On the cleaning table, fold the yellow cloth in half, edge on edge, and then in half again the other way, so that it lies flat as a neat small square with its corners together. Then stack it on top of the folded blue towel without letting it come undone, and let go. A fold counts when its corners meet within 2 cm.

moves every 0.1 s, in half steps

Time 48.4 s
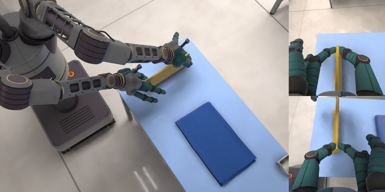C568 R486876419554576535556498417001t500483732i537624732m500512734r463624732e370731345 L547874458549576542556509418001t500520732i537362727m500490734r463381734e439724387

R528552447 L530550451i500505503r500496499
R529548446 L531548450r500497499
R530546448 L531544450r500498499
R527540450 L529538454t500483493i500501500m500524488
R524534454 L526530457t500480492m500528486
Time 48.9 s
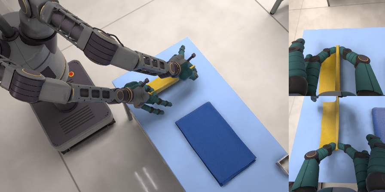C568 R495890405554576536557499418001t500483732i537624733m500512734r463624733e378736355 L556887445549576543556510418001t500520732i537367729m500490734r463377733e446733390

R524524457 L524522461t500478490i500501500m500532483e519532512
R521522460 L524518461i500504502m500531484e516530512
R520518463497502499500 L521518465e517530513
R518516467t500526487i500500499r500500499 L520514470t500477490m500532483e519526517
R510506478t500511493i500510495m500480489r500510495 L513504479t500491494i500493496m500516490r500489495e514518513
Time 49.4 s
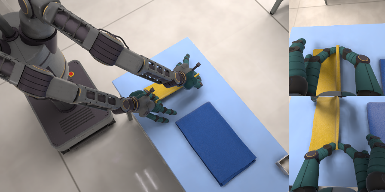C568 R501895396554576536557499418001t500483732i537624733m500512734r463624733e382742361 L562893435549576542556509418001t500519732i537370731m500490734r463376733e450739394

R504502486t500484499i500525486m500514499r500524486 L507498489t500516499i500480488m500483499r500478488e508514507
R501500490t500467500i500529482m500538501r500533479 L502494492t500534500i500470479m500460501r500470481e505508504
R501496490t500462501i500525483m500543502 L504494491t500535501i500474481m500456502r500473482e506508506
R504496486i500517487r500516488 L506494487t500526501i500483487m500470501r500482486e510510510
R507494484t500487500i500511492m500511500r500509493 L507494484t500511500m500489500r500489491e511510512
